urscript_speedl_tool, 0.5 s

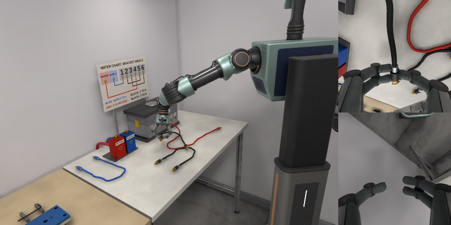R 782 546 1383, 1 93 37, -100 3 -5, 30, tips 0 -24 129, 12 23 130, -12 23 131. L -87 609 1242, -15 95 -27, 98 11 -16, 12, tips 0 16 129, 12 -13 131, -12 -13 130. Base. Camera 689, -2 34 94, 100 6 0

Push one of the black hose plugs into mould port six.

speedl(in_tool([0.000, 0.000, 0.000, 0.00, 0.00, 0.00]), a=5) # right
rq_move(193) # right
set_thumb([0.000, 0.000, 0.000]) # right
set_index([0.000, 0.000, 0.000]) # right
set_middle([0.000, 0.000, 0.000]) # right
speedl(in_tool([0.113, 0.013, -0.048, 0.31, 0.45, 0.58]), a=5) # left
rq_move(255) # left
set_thumb([0.000, 0.000, 0.000]) # left
set_index([0.000, 0.000, 0.000]) # left
set_middle([0.000, 0.000, 0.000]) # left
set_base([0.000, 0.000, 0.000])
